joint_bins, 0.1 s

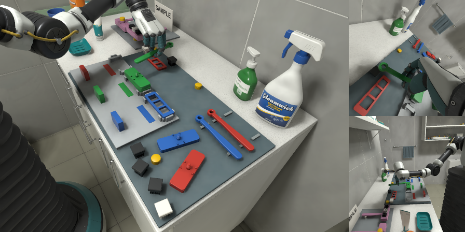R joints 48 -1 53 -38 -110 98, 561 -334 100, -1 0 -100, -32 -95 0, 12, tips 14 33 124, 24 59 125, 7 61 125, -10 43 56, -22 41 51. Torso joints 449. Base. Camera -27 -698 485, 63 30 -71, 46 -89 4

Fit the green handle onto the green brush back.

128 128 129 128 128 128 1 128 128 128 128 128 128 128 128 128 128 128 128 128 128 128 128 115 137 125
